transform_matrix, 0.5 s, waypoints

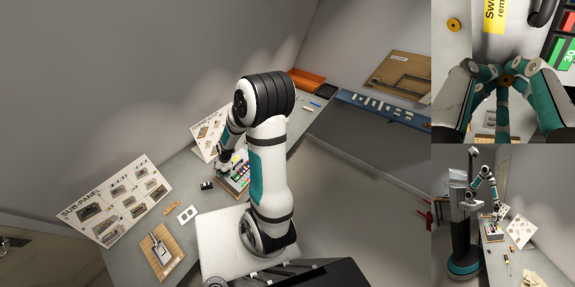R 420 25 129, 0 0 -100, -97 24 0, 19, tips 0 -16 145, 18 -7 147, 12 17 146, -11 13 146, -13 -4 145. Base. Camera 16 169 921, 62 -15 -77, -23 -97 0
matrix: -0.237 -0.971 0.003 0.420 -0.971 0.237 -0.001 0.025 0.000 -0.003 -1.000 0.129; gripper: 0.019; thumb: 0.000 -0.016 0.145; index: 0.018 -0.007 0.147; middle: 0.012 0.017 0.146; ring: -0.011 0.013 0.146; little: -0.013 -0.004 0.145
base: 0.000 0.000 0.000

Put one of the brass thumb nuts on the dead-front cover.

matrix: -0.242 -0.970 -0.001 0.420 -0.970 0.242 -0.004 0.025 0.004 0.000 -1.000 0.118; gripper: 0.005; thumb: -0.001 0.002 0.134; index: -0.013 0.008 0.122; middle: -0.006 -0.011 0.123; ring: 0.010 -0.007 0.128; little: 0.007 0.002 0.132
